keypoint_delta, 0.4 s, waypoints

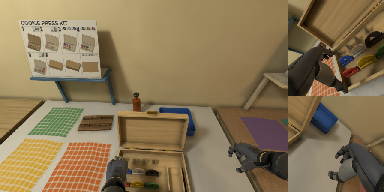R 379 536 236, 0 100 -1, 3 1 100, 27, tips 15 18 124, 15 76 125, 6 44 75, -10 40 66, -22 39 59. L -99 588 199, -19 98 10, -4 9 -99, 96, tips 15 12 123, 21 -105 124, 4 -106 125, -13 -105 122, -29 -100 105. Base. Head 1 38. Camera 689, 0 62 79, 100 0 0

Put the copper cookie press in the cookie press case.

R500500500500500504500500495t500500500i500499500m500500500r500500500l500500500 L413459573489494494581514472t500500500i500501500m500500500r500499500l500496497
